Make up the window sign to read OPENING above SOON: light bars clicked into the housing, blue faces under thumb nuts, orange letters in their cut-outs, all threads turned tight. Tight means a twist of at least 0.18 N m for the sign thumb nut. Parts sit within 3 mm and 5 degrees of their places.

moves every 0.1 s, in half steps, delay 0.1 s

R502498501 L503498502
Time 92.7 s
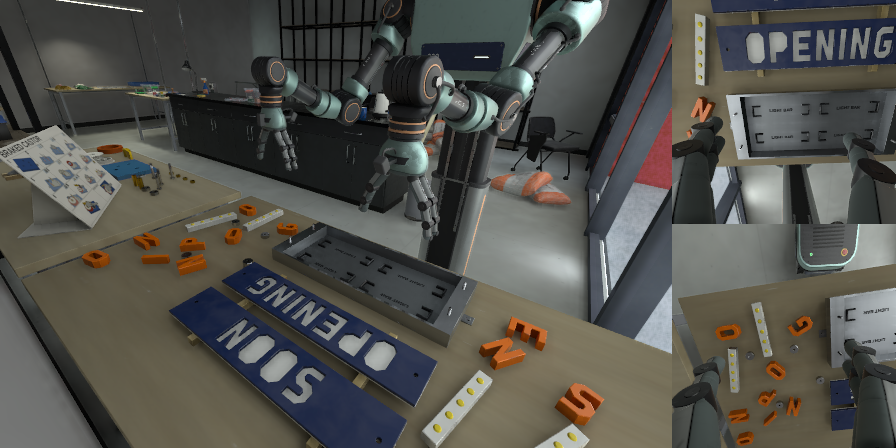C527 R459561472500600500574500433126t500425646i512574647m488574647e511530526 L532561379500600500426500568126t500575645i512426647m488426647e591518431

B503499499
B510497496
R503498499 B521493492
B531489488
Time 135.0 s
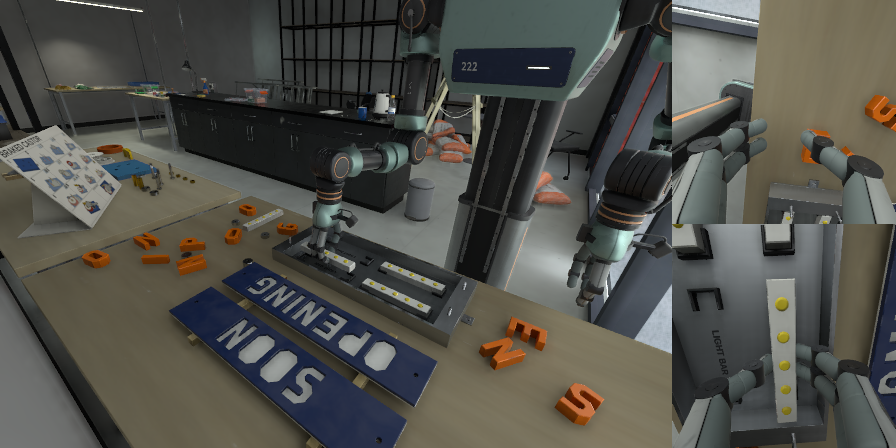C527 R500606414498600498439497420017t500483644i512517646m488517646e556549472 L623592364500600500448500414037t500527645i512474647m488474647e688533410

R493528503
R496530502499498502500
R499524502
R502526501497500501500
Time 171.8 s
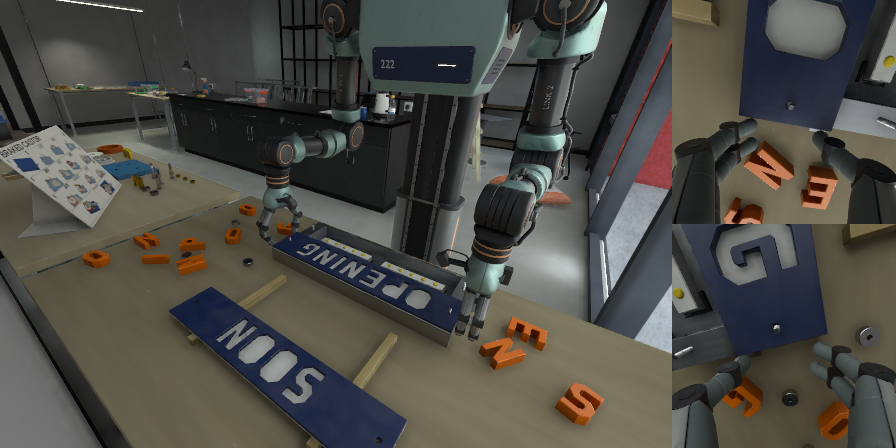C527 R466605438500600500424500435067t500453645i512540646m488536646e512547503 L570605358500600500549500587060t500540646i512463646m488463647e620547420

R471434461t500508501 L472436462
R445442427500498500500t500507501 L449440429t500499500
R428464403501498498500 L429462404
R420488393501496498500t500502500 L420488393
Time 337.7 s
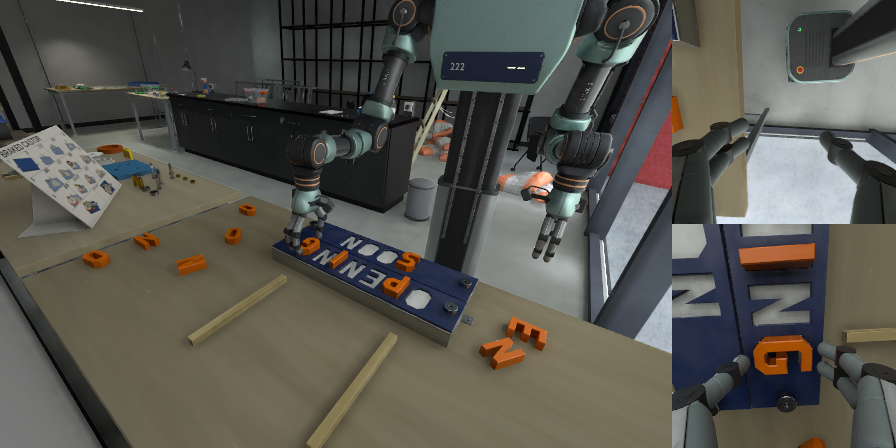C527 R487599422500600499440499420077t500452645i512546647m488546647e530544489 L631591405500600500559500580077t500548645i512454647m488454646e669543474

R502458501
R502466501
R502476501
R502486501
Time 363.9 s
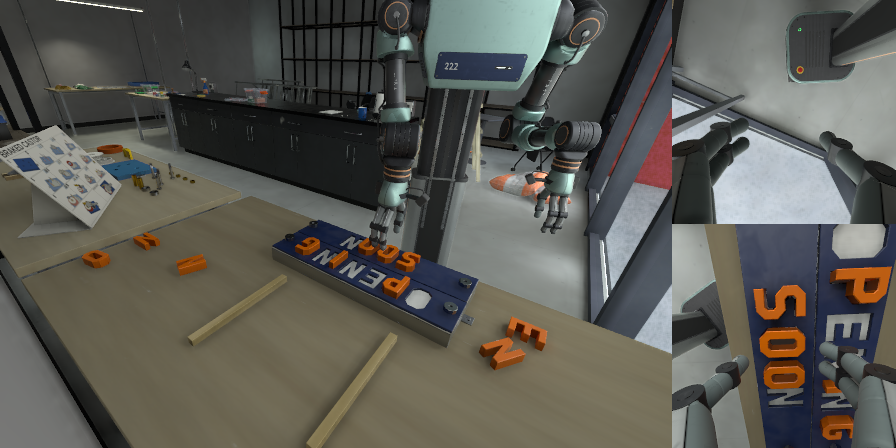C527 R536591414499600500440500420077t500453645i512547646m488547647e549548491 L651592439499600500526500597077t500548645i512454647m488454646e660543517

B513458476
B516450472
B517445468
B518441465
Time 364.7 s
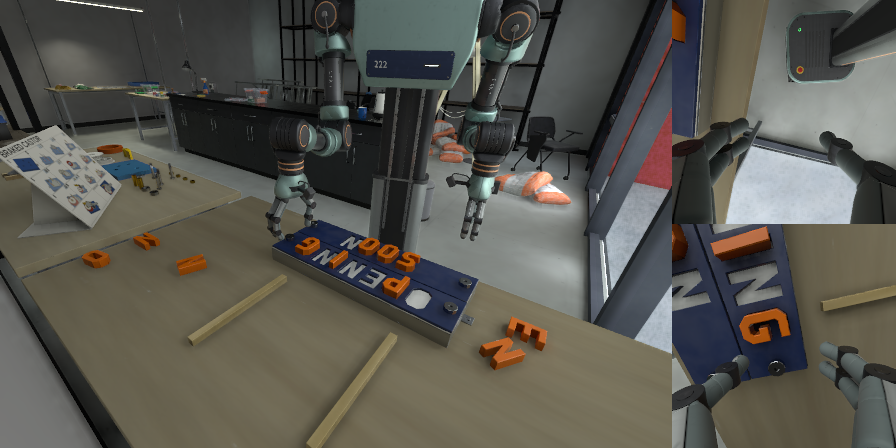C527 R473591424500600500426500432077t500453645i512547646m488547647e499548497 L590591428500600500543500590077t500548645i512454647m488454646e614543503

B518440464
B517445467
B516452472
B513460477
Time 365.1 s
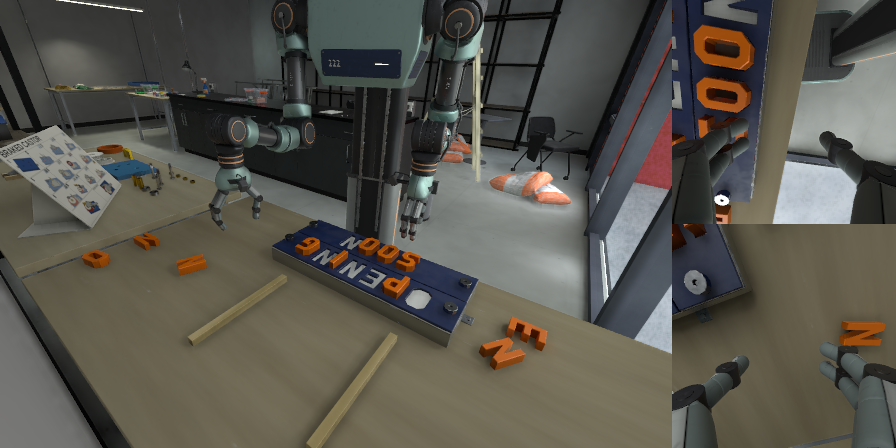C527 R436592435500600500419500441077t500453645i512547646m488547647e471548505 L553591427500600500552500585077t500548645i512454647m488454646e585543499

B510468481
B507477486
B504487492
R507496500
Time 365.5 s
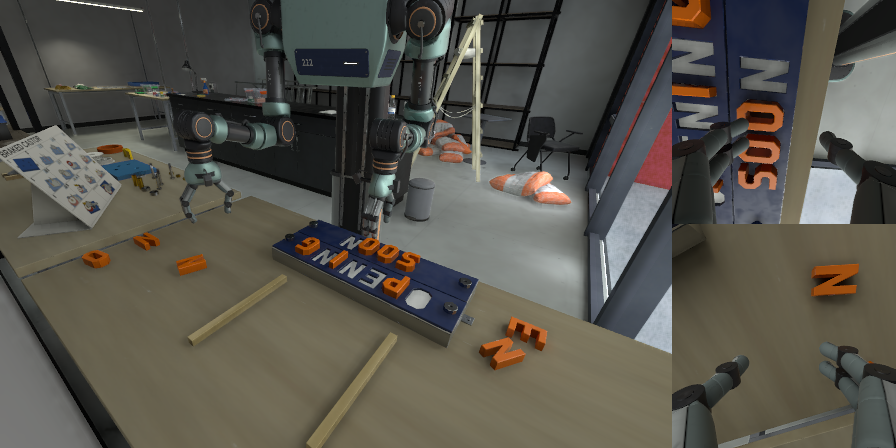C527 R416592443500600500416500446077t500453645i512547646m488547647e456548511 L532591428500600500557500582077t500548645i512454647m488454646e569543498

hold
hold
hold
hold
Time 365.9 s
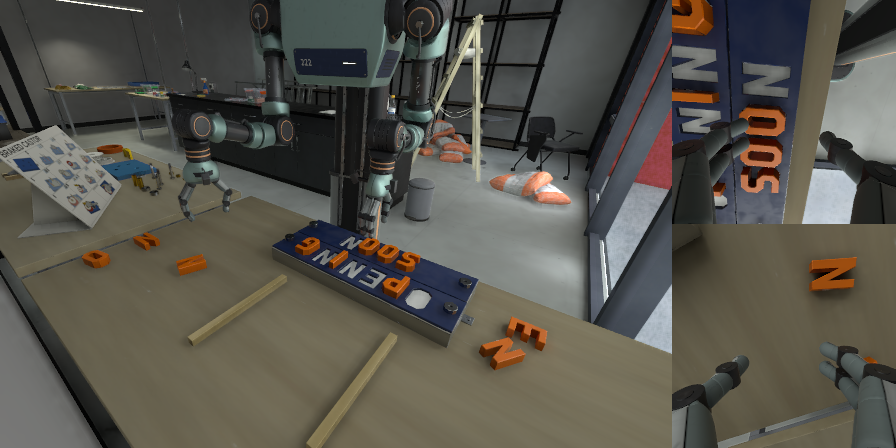C527 R416591444500600500416500446077t500453645i512547646m488547647e455548511 L532591428500600500558500582077t500548645i512454647m488454646e568543498

hold
hold
hold
hold
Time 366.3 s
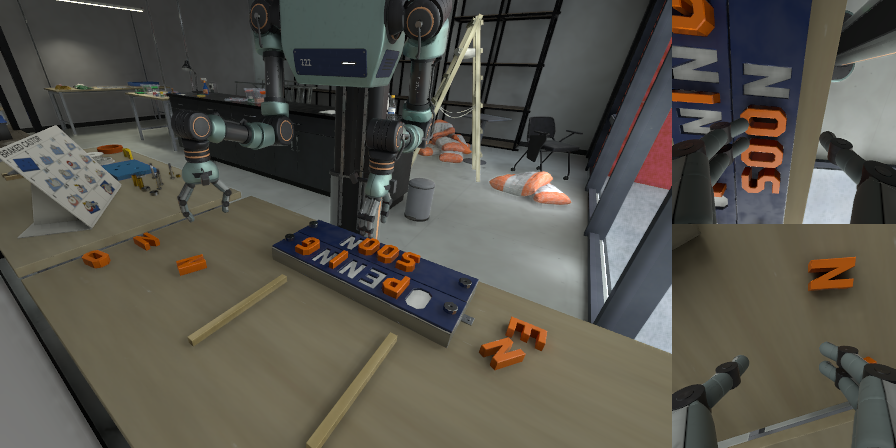C527 R415592444500600500416500446077t500453645i512547646m488547647e454548511 L531591428500600500558500582077t500548645i512454647m488454646e568543498

hold
L520498485500488500500t500501500i500498500m500498500
L538498465500476500500
L553498449500470500500
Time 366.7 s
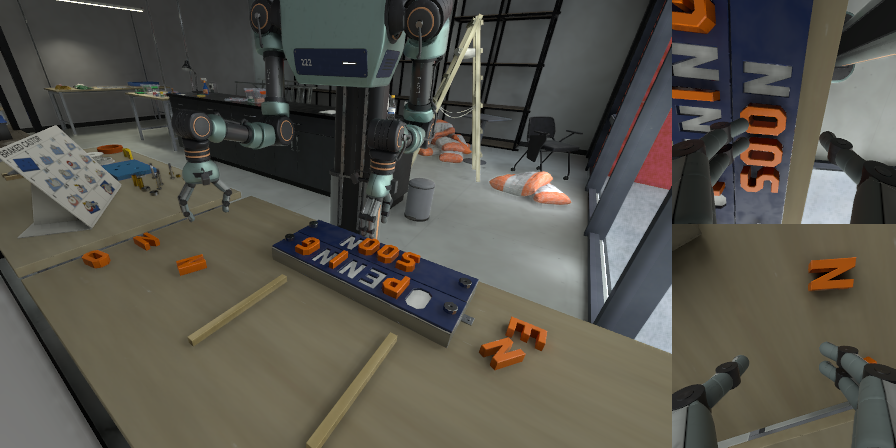C527 R415591444500600500416500446077t500453645i512547646m488547647e454548511 L533591427500600500555500584078t500548645i512454647m488453646e572543495

L563500441499464502500
L567500439499460502500
L572498435499456502500
L574498432500454500500
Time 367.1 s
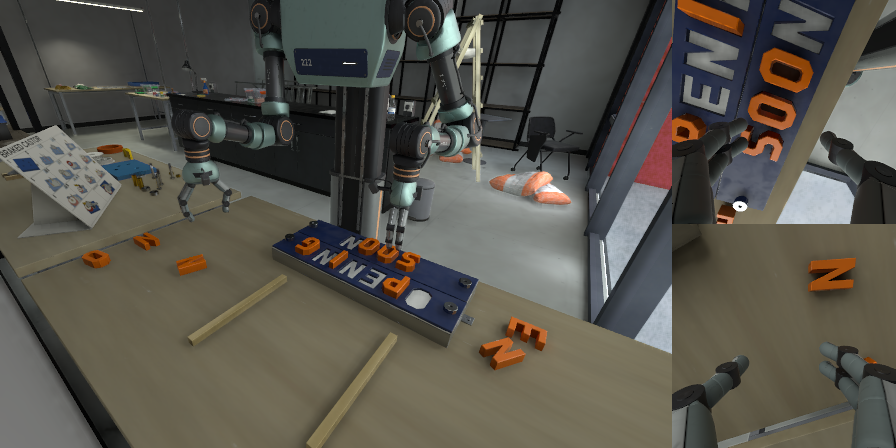C527 R415591444500600500416500446077t500453645i512547646m488547647e454548511 L546592414500600500531500595080t500549645i512452647m488452646e599537474

L581498426500450500500
L585496420498448499500
L586496418498448499500
L588498419497446501500
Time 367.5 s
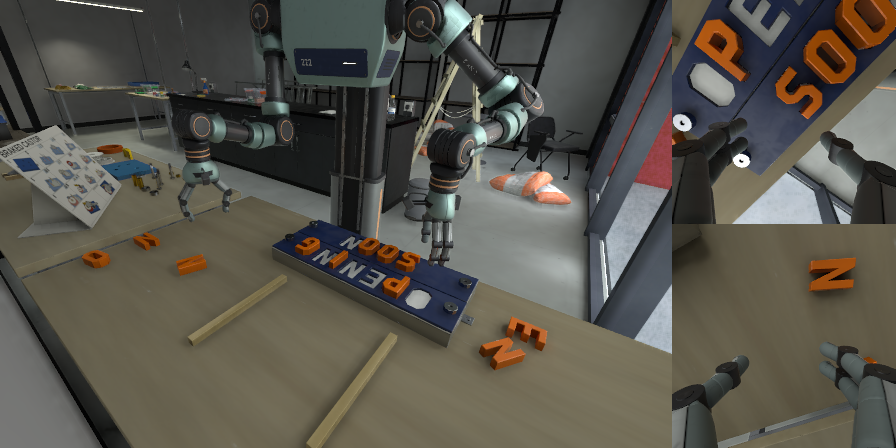C527 R415591444500600500416500446077t500453645i512547646m488547647e454548511 L565592396500600500491500600080t500549645i512452647m488452646e621512448

L588498419497446501500
L585496420500448500500
L585498420498448499500
L583502423498448499500
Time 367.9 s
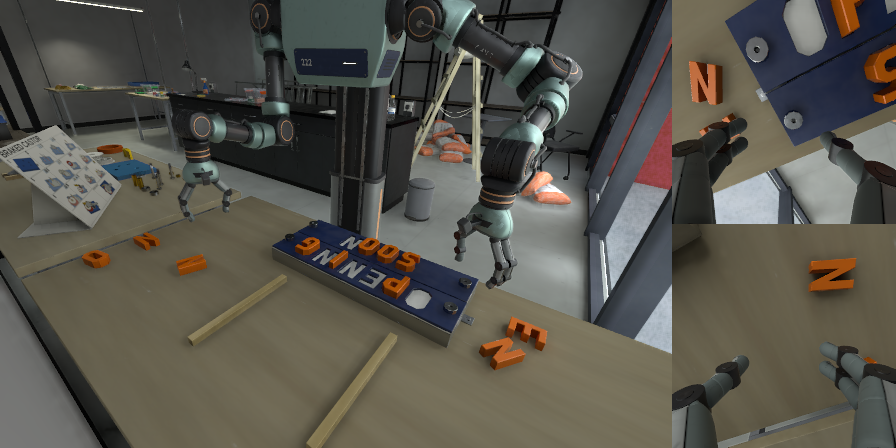C527 R415591444500600500416500446077t500453645i512547646m488547647e454548511 L582592379500600500456500590080t500549645i512452647m488452646e624503440

L581518426498450499500
L568534437498454499500
L545538458498464499500
L521532480498478499500
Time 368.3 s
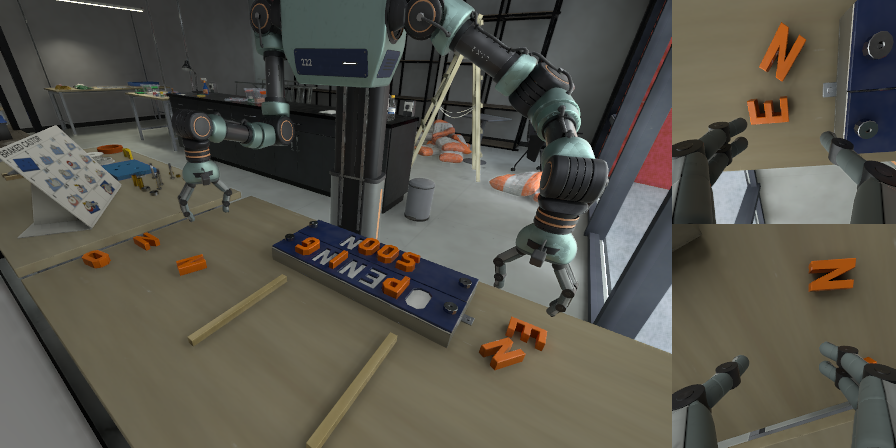C527 R415591444500600500416500446077t500453645i512547646m488547647e454548511 L599596363500600499426501567080t500549645i512452647m488452646e617510436

L507518497
L501504503499498497500
hold
hold
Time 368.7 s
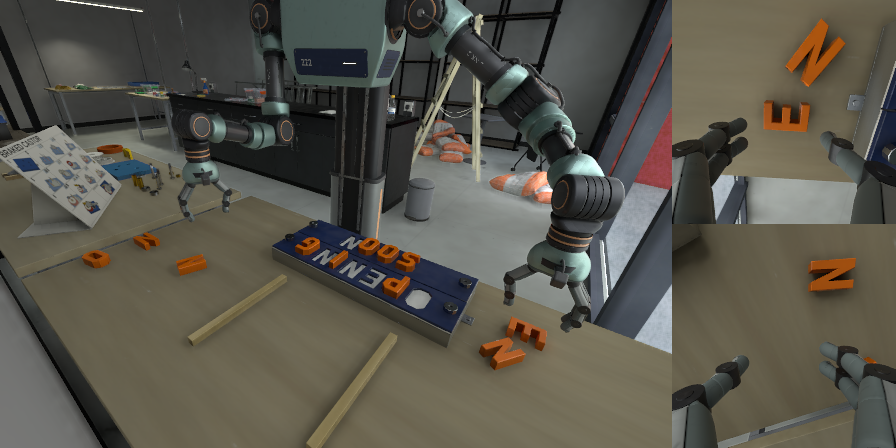C527 R415591444500600500416500446077t500453645i512547646m488547647e454548511 L602600360501600499420501559080t500549645i512452647m488452646e613515435

hold
hold
hold
L497496505
hold
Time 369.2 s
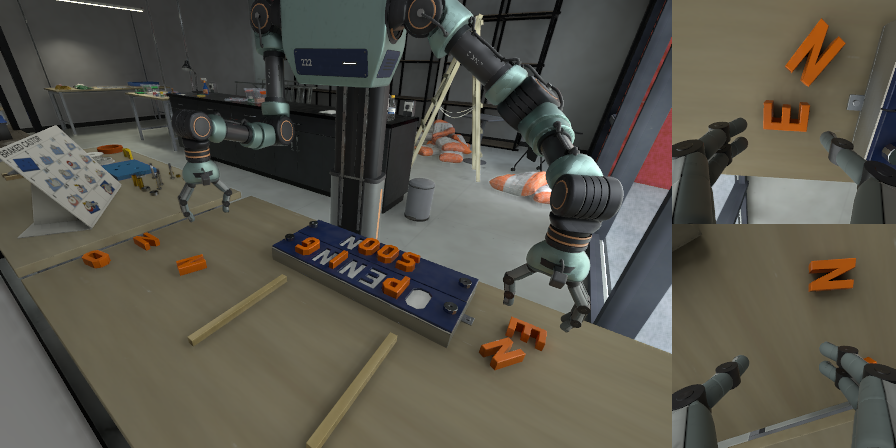C527 R415591444500600501416500446077t500453645i512547646m488547647e454548511 L602600360501600499420502560080t500549645i512452647m488452646e613515435

hold
hold
L498504499
L496512495
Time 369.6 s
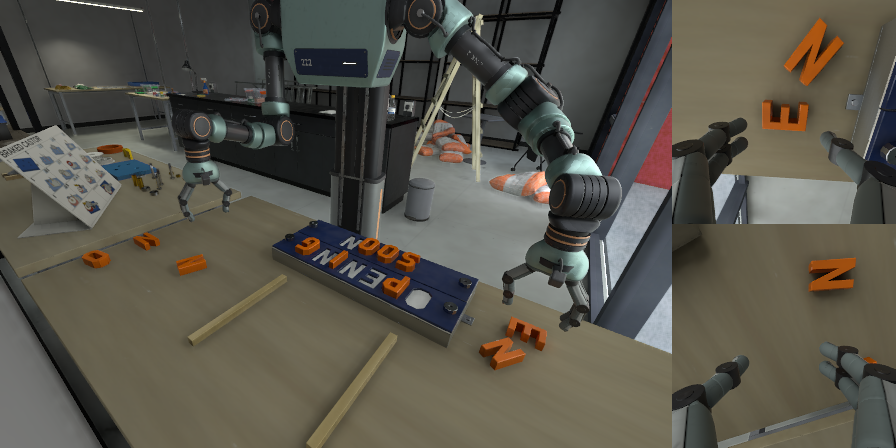C527 R415591444500600500416500446077t500453645i512547646m488547647e454548511 L602600360501600499420502560080t500549645i512452647m488452646e613515435

L494524494499502502500
L493532496
L496534499
L497530501
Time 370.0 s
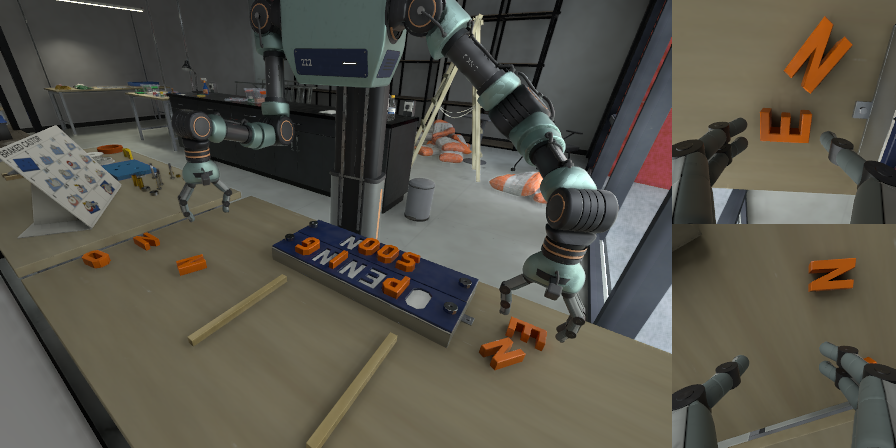C527 R415591444500600500416500446077t500453645i512547646m488547647e454548511 L601607358501600499420501560080t500549645i512452647m488452646e607521434

L498524503
L498512503
L501504503
hold
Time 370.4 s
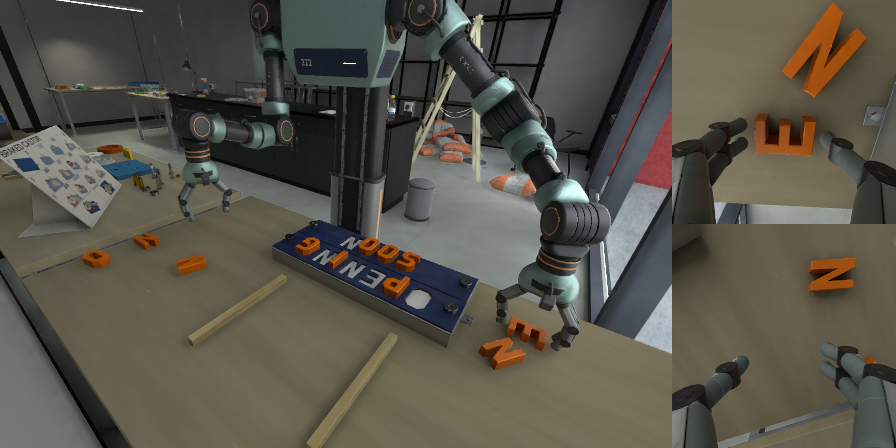C527 R415591444500600500416500446077t500453645i512547646m488547647e454548511 L601611358501600499420501560080t500549645i512452647m488452646e604523433

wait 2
L499498504t500494500i500505500m500505500
hold
Li500505500m500505500
Lt500495500i500505500m500505500
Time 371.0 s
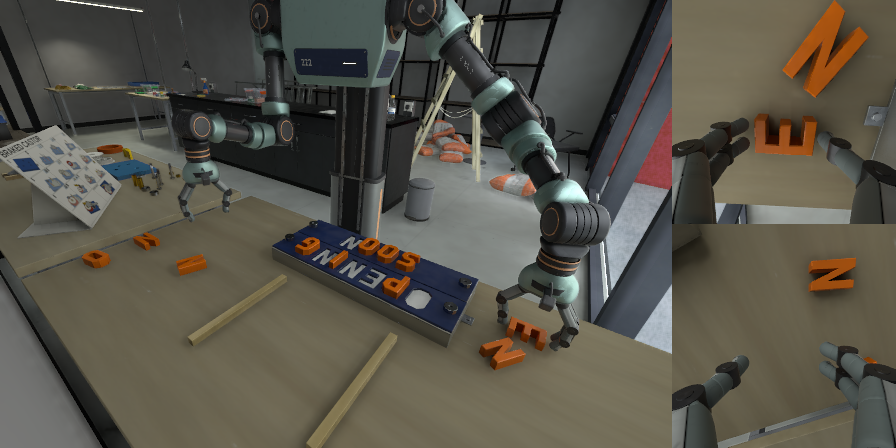C527 R415591444500600500416500446077t500453645i512547646m488547647e454548511 L601611358501600499420501560073t500545645i512455646m488455646e604523433

Lt500495500i500505500m500505500
Li500505500m500505500
Lt500495500i500505500m500505500
Lt500499500i500501500m500501500
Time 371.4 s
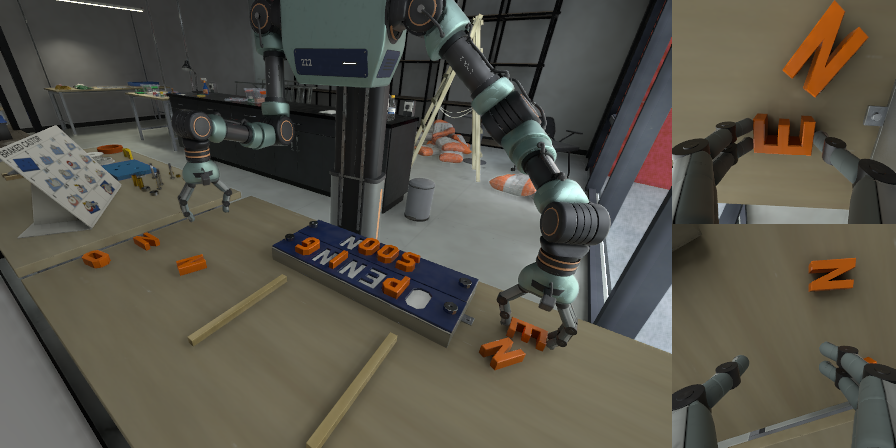C527 R415591444500600500416500446077t500453645i512547646m488547647e454548511 L601611358501600499420501560062t500540645i512461647m488461646e604523433

Lt500492499i500505499m500505499
Lt500484498i500511499m500511499
Lt500479496i500516498m500516498
hold
Lt500479495i500517497m500517497
hold
L498498503
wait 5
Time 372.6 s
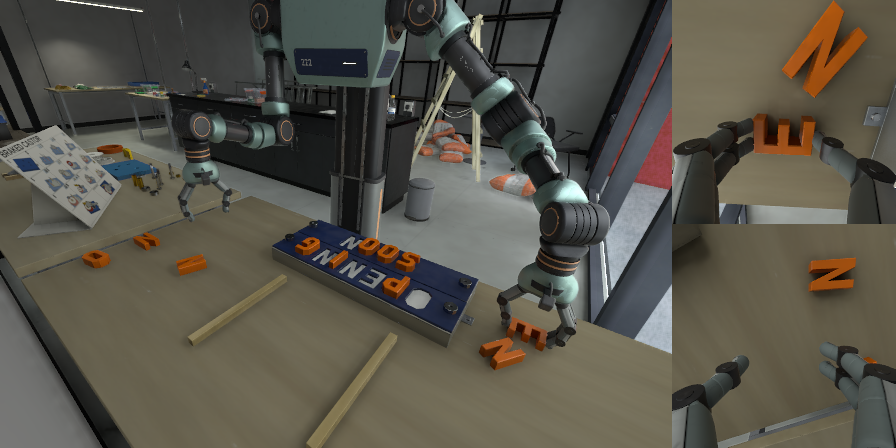C527 R415591444500600500416500446077t500453645i512547646m488547647e454548511 L600611359501600499420501560059t500538645i512462646m488462646e604523433

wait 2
L501494503
L501490503
L499472502
L498450503499502497500
L482426509498518499500
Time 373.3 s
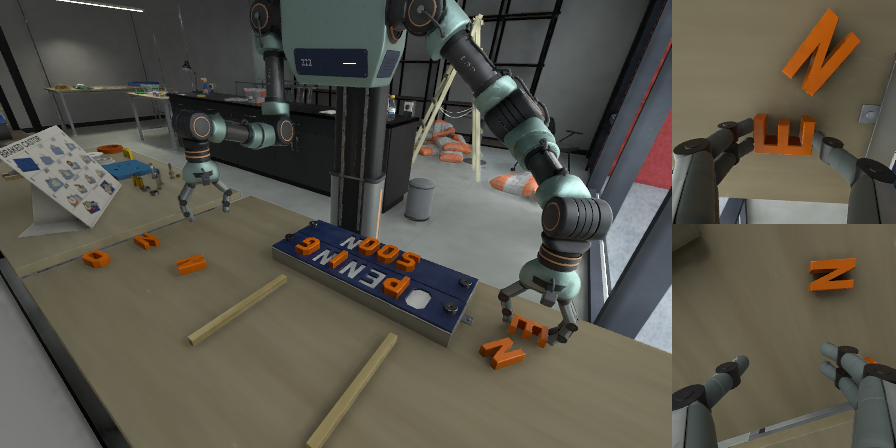C527 R415591444500600501416500446077t500453645i512547646m488547647e454548511 L600608358501600499420501560059t500538645i512462646m488462646e606522434

L455410520500544500500
L423422535502564501500
L395454550502572501500
L382484554500570500500
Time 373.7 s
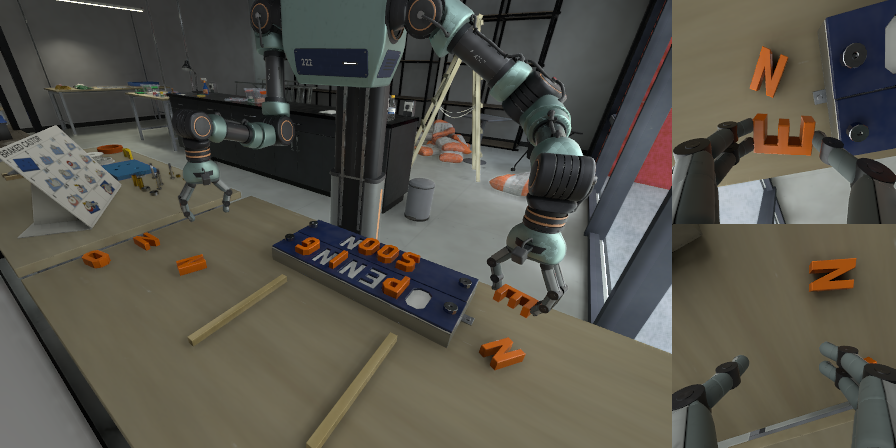C527 R415591444500600500416500446077t500453645i512547646m488547647e454548511 L585592365501600498452502588059t500538645i512462646m488462646e615513437

L375494554500570500500
L375496554500570500500
L377498555500570500500
L377498555502570501500
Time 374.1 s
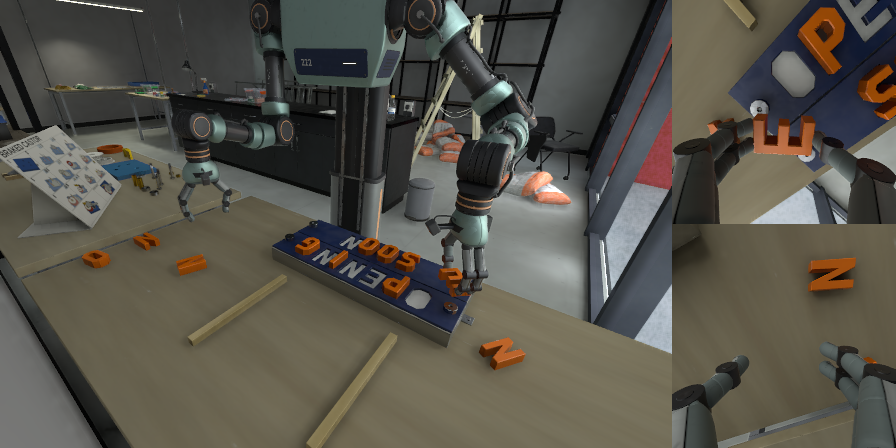C527 R415591444500600501416500446077t500453645i512547646m488547647e454548511 L562591375500600498496502600059t500538645i512462646m488462646e608525442

L378498553502570501500
L378498553500568500500
L385498550500564500500
L407502541500550500500
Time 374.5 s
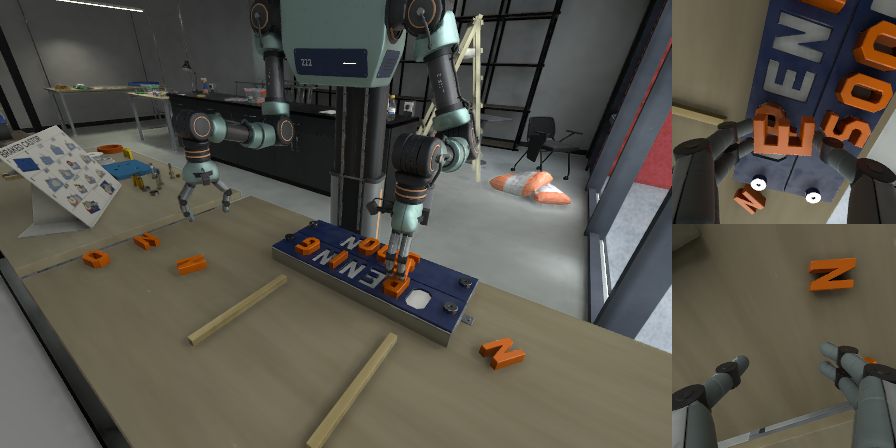C527 R415591444500600500416500446077t500453645i512547646m488547647e454548511 L533591387499600498551502586059t500538645i512462646m488462646e577545454

L443510527500526500500
L477512513
L495506504
hold
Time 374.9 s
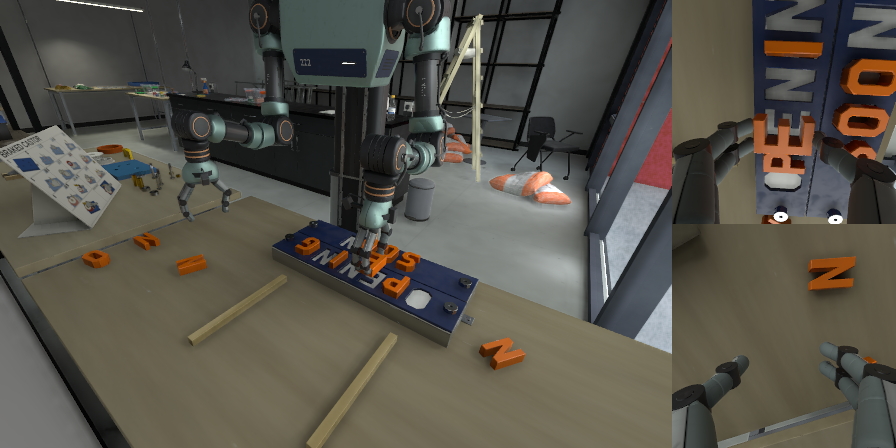C527 R415591444500600500416500446077t500453645i512547646m488547647e454548511 L525593391499600499560502580059t500538645i512462646m488462646e567548459

L502498501
hold
L502504504t500472492i500523496m500523496
L507516504501502498500t500470491i500524495m500524495
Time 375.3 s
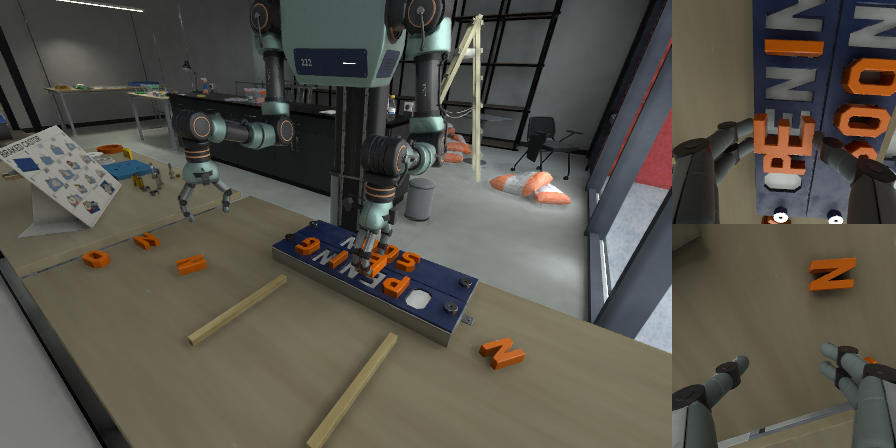C527 R415591444500600500416500446077t500453645i512547646m488547647e454548511 L525594391499600499560502580059t500538645i512462646m488462646e567548459

L509524504
L505524503t500470491
L502522504
L501518503
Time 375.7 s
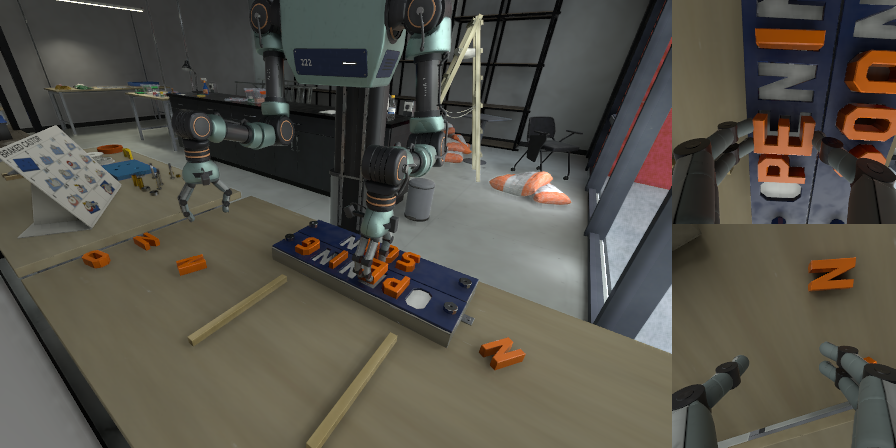C527 R415591444500600500416500446077t500453645i512547646m488547647e454548511 L526599391500600499561501579059t500537645i512462646m488462646e567548460

L501516503
L501516506
L502514504
hold
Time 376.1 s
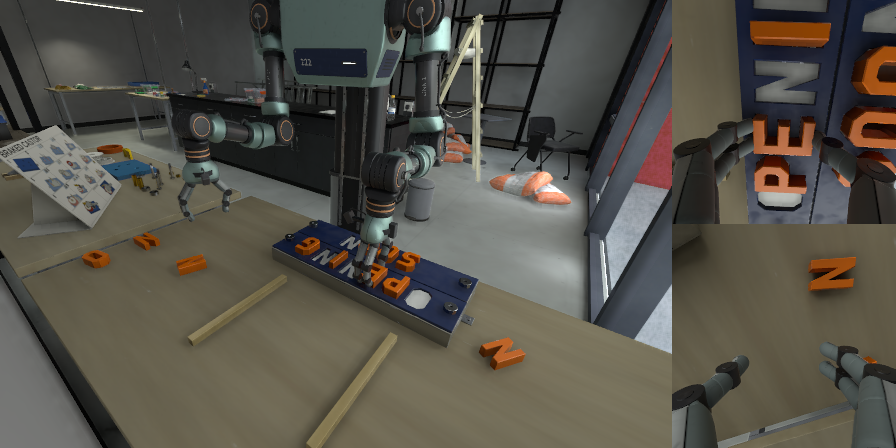C527 R415591444500600500416500446077t500453645i512547646m488547647e454548511 L526602391499600499561501579058t500537645i512462646m488462646e567548461

hold
hold
L501506503t500484497i500513498m500513498
L501502503t500499500i500500501m500500501
L501500503t500501500i500499500m500498500
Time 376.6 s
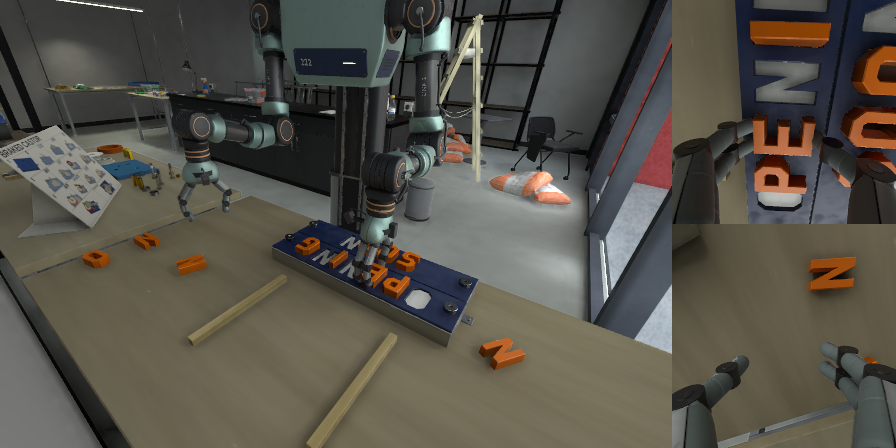C527 R415591444500600500416500446077t500453645i512547646m488547647e454548511 L526602391500600499561501579059t500537645i512462646m488462646e567548460

Lt500502500i500497500m500497500
L501496503t500503500i500497500m500497500
L501488503t500508500i500492500m500493500
L503466499t500511500i500491500m500492500
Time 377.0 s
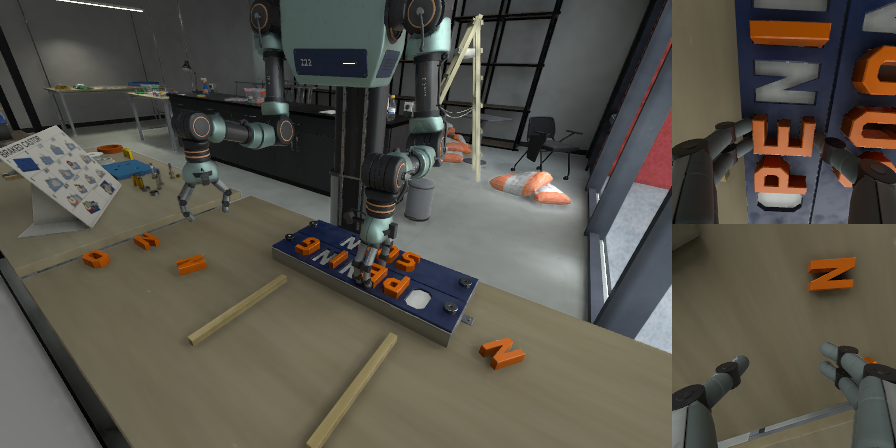C527 R415591444500600500416500446077t500453645i512547646m488547647e454548511 L526602391500600499561501579065t500540645i512459647m488459647e567548460

L514448490499502502500t500508500i500494500
L548452465500510500500
L582466439500518500500
L601482425500520500500
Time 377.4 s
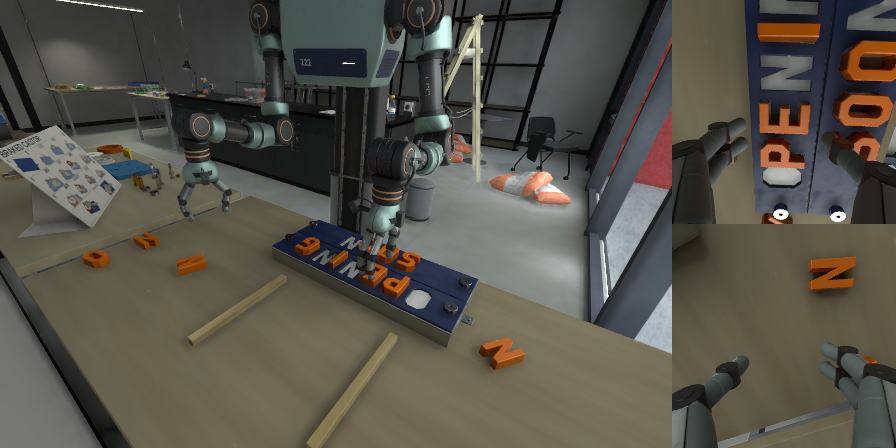C527 R415591444500600500416500446077t500453645i512547646m488547647e454548511 L533593386500600499565501576082t500550645i512451647m488451647e579544451

L606494421500522500500
L602498424500522500500
L602496424499522502500
L602496424499520502500
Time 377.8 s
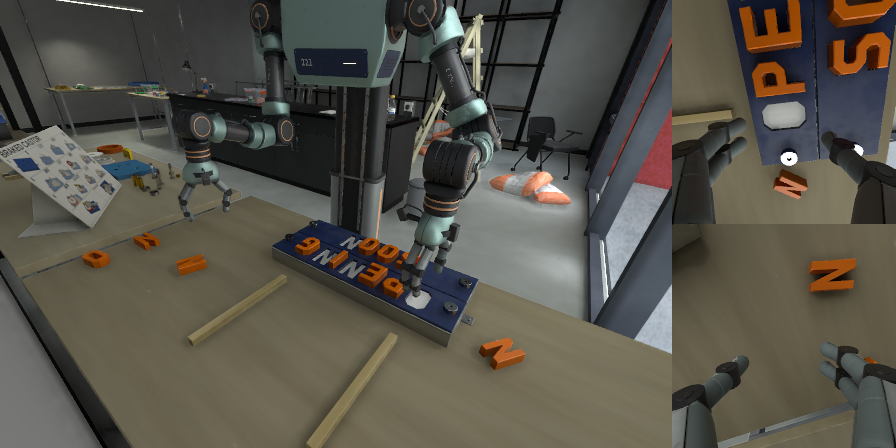C527 R416591444500600500416500446077t500453645i512547646m488547647e454548511 L552592371499600500575501566082t500550645i512451647m488451647e593535440

L597502428498520499500
L593518430498520499500
L583532437498520499500
L556536460498516499500
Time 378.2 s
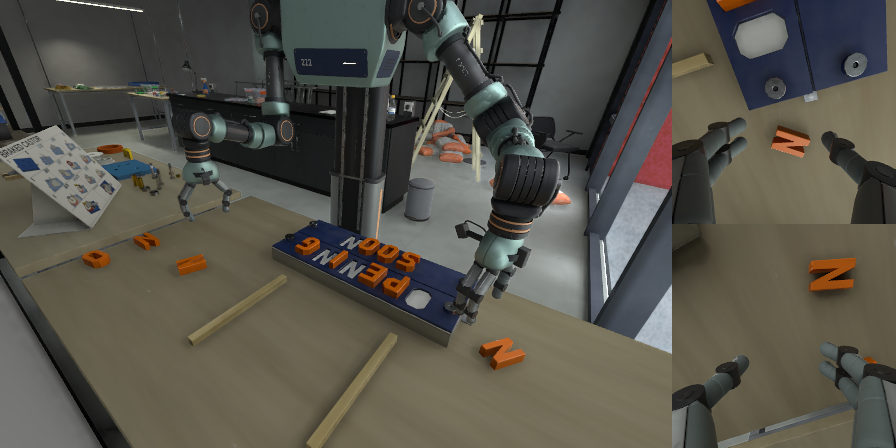C527 R415591444500600500416500446077t500453645i512547646m488547647e454548511 L576594352498600500585502553082t500550645i512451647m488451647e597525428

L527532482498510499500
L508518496
L501504503
hold
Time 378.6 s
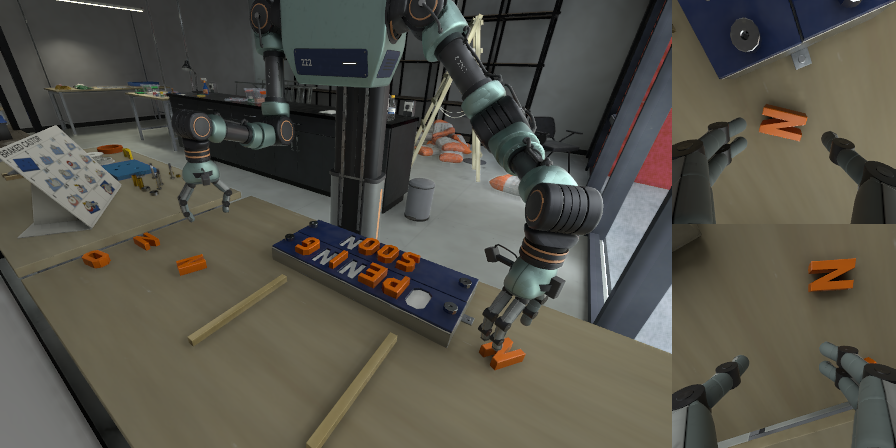C527 R415591444500600500416500446077t500453645i512547646m488547647e454548512 L582600348498600500588502547082t500550645i512451647m488451647e594525426

hold
L498506503
L495514504
L495524504500498500500
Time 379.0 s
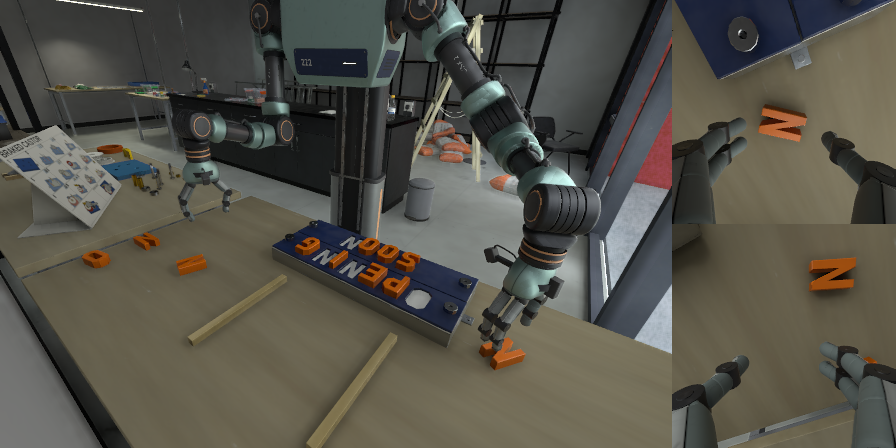C527 R415591444500600500416500446077t500453645i512547646m488547647e454548512 L582601348499600499588502547082t500550645i512451647m488451647e594525426

L495530504
L497534505
L498530503
L498522503
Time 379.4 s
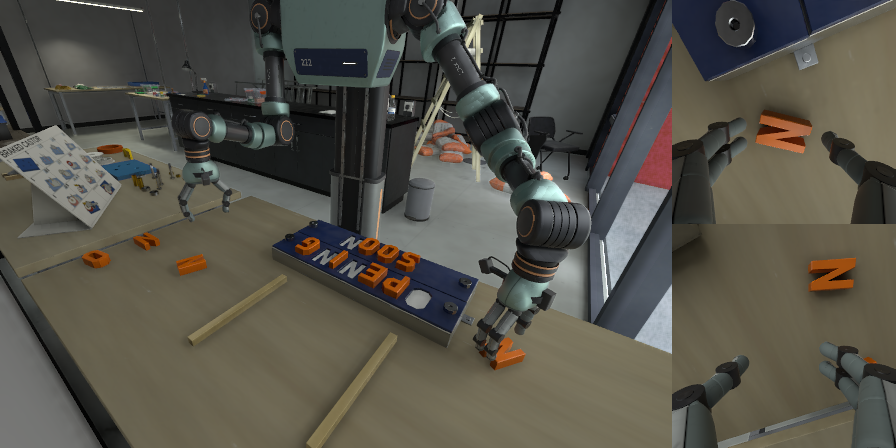C527 R415591444500600500416500446077t500453645i512547646m488547647e454548511 L581608348499600499588502548082t500550645i512451647m488451647e590527425

L501512503
L499506504
hold
hold
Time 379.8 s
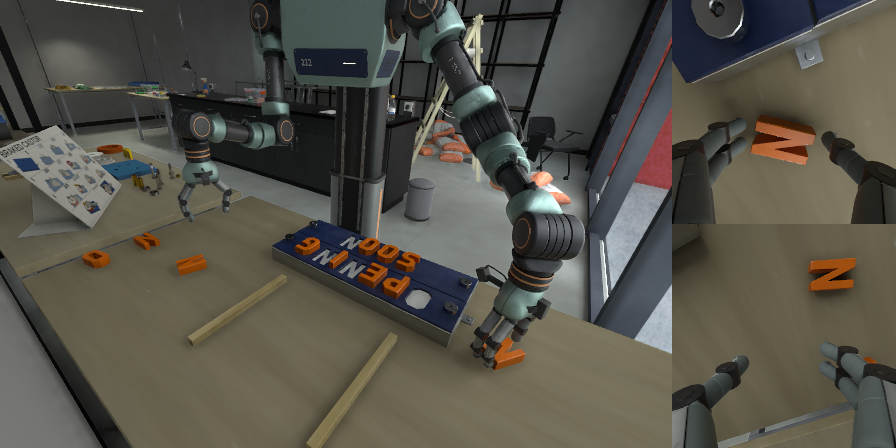C527 R415591444500600500416500446077t500453645i512547646m488547647e454548511 L581612348499600499588502548082t500550645i512451647m488451647e588528424

hold
Lt500493500i500505500m500505500
L501496503
L502496501500498500500m500505500
Li500505500m500505500
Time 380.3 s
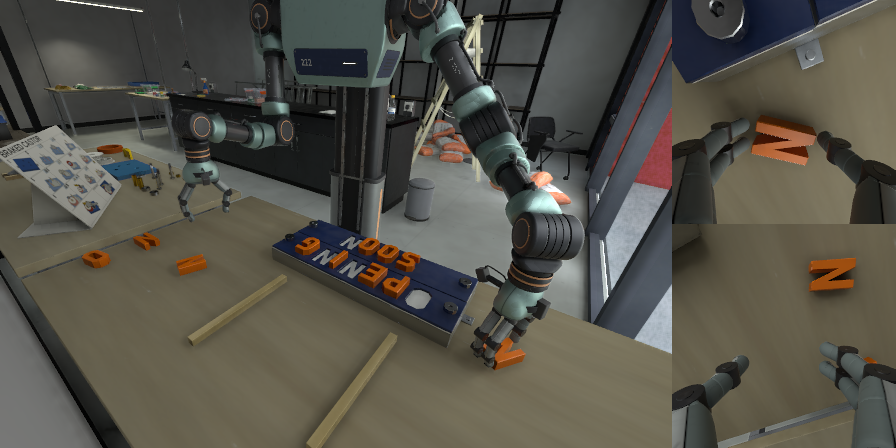C527 R415591444500600500416500446077t500453645i512547646m488547647e454548511 L581611348499600499588502548073t500545645i512455647m488455647e588528424

L499496502t500497500i500505500m500505500
Lt500496500i500505500m500505500
Lt500495500i500505500m500505500
Lt500500501i500505500m500501500
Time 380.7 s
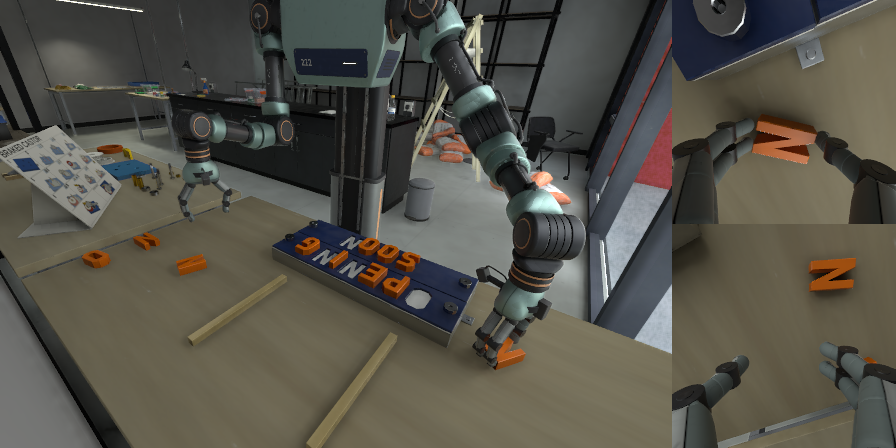C527 R415591444500600500416500446077t500453645i512547646m488547647e454548511 L581611348499600499587502549066t500542645i512460647m488459647e588528424

Lt500501500i500505500m500499500
Li500505500
Li500501500m500501500
Lt500491499i500505499m500506499
Lt500483498i500510498m500512499
Lt500478496i500515497m500516498
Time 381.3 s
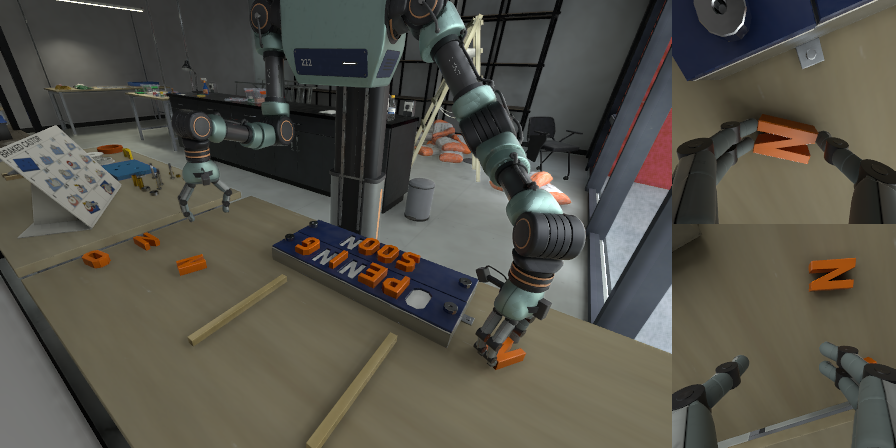C527 R415591444500600500416500446077t500453645i512547646m488547647e454548511 L581611348499600499587502549064t500542645i512464647m488460646e588528424

L498492503i500515497
L498482503t500478496i500517497m500517498
L501462503t500479496
L497442505
